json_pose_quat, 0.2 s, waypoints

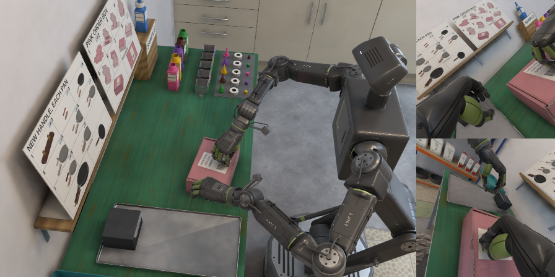R 489 20 891, 8 11 -99, 56 82 13, 0, tips 12 42 122, 21 48 125, 3 50 124, -12 51 121, -27 70 109. L 556 215 939, 42 -20 -88, -80 38 -47, 26, tips 16 -26 124, 21 -67 125, 4 -67 125, -12 -68 122, -27 -70 109. Base. Camera 452 1118 2160, 7 -69 -72, -99 -12 2
{"right": {"position": [0.489, 0.020, 0.891], "rotation": [0.021, 0.297, 0.953, 0.064], "gripper": 0.000, "thumb": [0.012, 0.042, 0.122], "index": [0.021, 0.048, 0.125], "middle": [0.003, 0.050, 0.124], "ring": [-0.012, 0.051, 0.121], "little": [-0.027, 0.070, 0.109]}, "left": {"position": [0.556, 0.215, 0.939], "rotation": [0.130, -0.519, 0.820, -0.204], "gripper": 0.026, "thumb": [0.016, -0.026, 0.124], "index": [0.021, -0.067, 0.125], "middle": [0.004, -0.067, 0.125], "ring": [-0.012, -0.068, 0.122], "little": [-0.027, -0.070, 0.109]}, "base": [0.000, 0.000, 0.000]}

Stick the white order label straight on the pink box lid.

{"right": {"position": [0.488, 0.019, 0.887], "rotation": [0.018, 0.297, 0.953, 0.062], "thumb": [0.017, 0.071, 0.107], "index": [0.019, 0.032, 0.117], "middle": [0.004, 0.042, 0.121], "ring": [-0.012, 0.052, 0.121], "little": [-0.027, 0.068, 0.109]}, "left": {"position": [0.556, 0.214, 0.938], "gripper": 0.027, "thumb": [0.015, -0.025, 0.124], "middle": [0.004, -0.068, 0.126], "ring": [-0.013, -0.068, 0.122], "little": [-0.027, -0.069, 0.109]}}
